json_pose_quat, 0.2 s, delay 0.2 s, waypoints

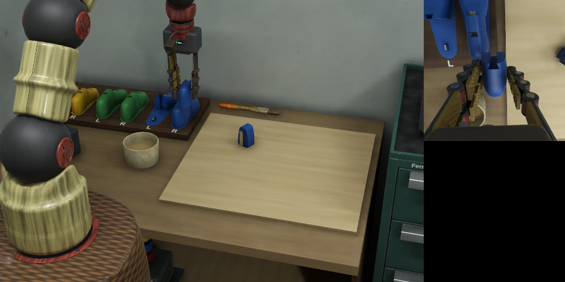R 716 -50 928, 0 0 -100, -3 -100 0, 38. Base. Camera -885 -600 1822, 81 24 -53, 27 -96 -2
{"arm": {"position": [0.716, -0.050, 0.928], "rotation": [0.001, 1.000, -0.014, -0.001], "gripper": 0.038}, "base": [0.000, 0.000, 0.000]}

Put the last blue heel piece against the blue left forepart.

{"arm": {"position": [0.743, 0.048, 0.896], "rotation": [0.001, 1.000, -0.019, 0.000], "gripper": 0.029}}
